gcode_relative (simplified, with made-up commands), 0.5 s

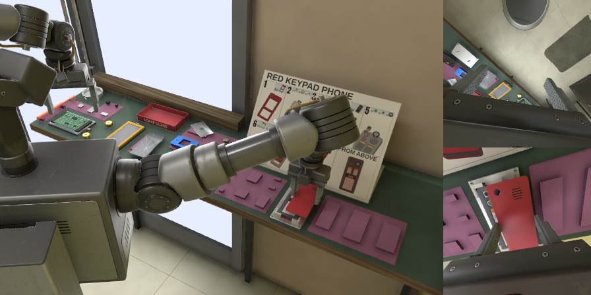R 284 -658 52, 0 0 -100, -57 -82 0, 65. L 387 -15 331, 0 0 -100, 0 100 0, 110. Base. Camera -608 -363 941, 79 -4 -61, -6 -100 -1

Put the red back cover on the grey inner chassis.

T1 G91 G1 X10.5 Y16.1 Z-6.6 A0.2 B0.1 C0.8 S63.8
